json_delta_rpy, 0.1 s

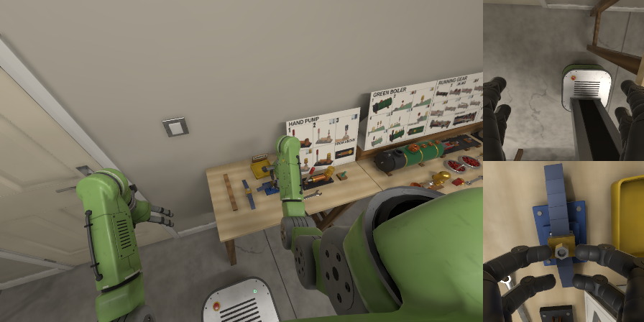R 500 -332 48, 0 0 -100, 100 -10 0, 22, tips 19 -19 130, 18 19 131, -18 17 130, -18 -17 131. L 402 221 173, 0 0 -100, 0 -100 0, 126, tips 18 74 147, 18 -74 147, -18 -74 147, -18 74 147. Base. Camera 106 -24 777, 61 -19 -77, -30 -95 0

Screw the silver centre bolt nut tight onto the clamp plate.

{"right": {"position": {"x": 3.7, "y": 1.2, "z": 0.0}, "rotation": {"roll": -0.1, "pitch": -0.2, "yaw": 12.4}, "grip": 0.16}}
